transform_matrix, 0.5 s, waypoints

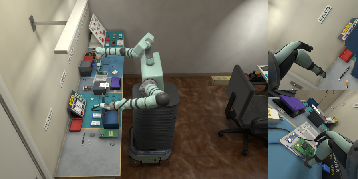R 522 -421 35, -2 12 -99, 11 99 12, 38, tips 12 4 95, 13 74 96, 6 36 62. L 424 395 275, 56 6 -83, -82 17 -55, 81, tips 13 10 103, 18 -89 104, 3 -89 105. Base. Camera 186 1482 1450, -1 -75 -66, -100 1 0
right matrix: -0.994 0.109 -0.021 0.522 0.105 0.987 0.124 -0.421 0.034 0.121 -0.992 0.035; gripper: 0.038; thumb: 0.012 0.004 0.095; index: 0.013 0.074 0.096; middle: 0.006 0.036 0.062
left matrix: -0.113 -0.820 0.561 0.424 -0.983 0.174 0.055 0.395 -0.143 -0.546 -0.826 0.275; gripper: 0.081; thumb: 0.013 0.010 0.103; index: 0.018 -0.089 0.104; middle: 0.003 -0.089 0.105
base: 0.000 0.000 0.000

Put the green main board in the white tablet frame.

right matrix: -0.994 0.109 -0.007 0.522 0.108 0.994 0.020 -0.421 0.009 0.020 -1.000 0.043; thumb: 0.013 0.004 0.096; index: 0.013 0.074 0.097
left matrix: -0.114 -0.820 0.561 0.424 -0.983 0.173 0.054 0.395 -0.142 -0.546 -0.826 0.274
